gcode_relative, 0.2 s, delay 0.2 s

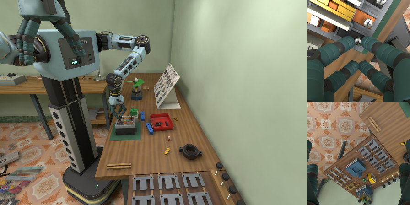R 400 -299 507, 0 0 -100, 18 98 0, 112, tips 19 -66 131, 19 66 131, -19 66 132, -19 -66 131. L 310 25 97, 1 0 -100, -56 -83 0, 7, tips 19 10 131, 19 -13 131, -19 -7 131, -19 7 131. Base. Camera 806 -546 582, -36 80 -48, 90 43 3

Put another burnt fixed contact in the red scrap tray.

T2 G91 G1 X-0.1 Y0.6 Z5.0 A0.0 B0.0 C0.0 S0.0
